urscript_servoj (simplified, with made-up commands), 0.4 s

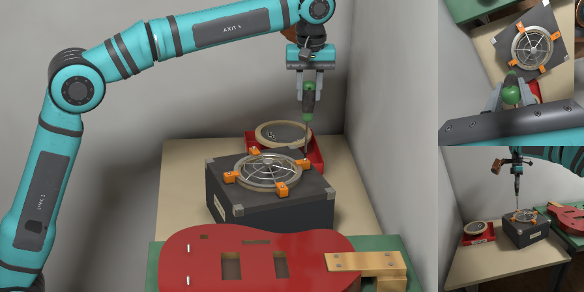R joints 24 16 65 0 98 -75, 744 -297 1101, 0 0 -100, -78 62 0, 31. Base. Camera -357 -1456 1814, 52 72 -47, 81 -59 -2
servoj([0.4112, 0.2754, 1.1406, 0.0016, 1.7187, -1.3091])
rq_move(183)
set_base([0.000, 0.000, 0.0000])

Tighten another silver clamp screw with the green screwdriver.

servoj([0.4080, 0.2739, 1.1532, -0.0021, 1.7133, -1.9879])
rq_move(203)
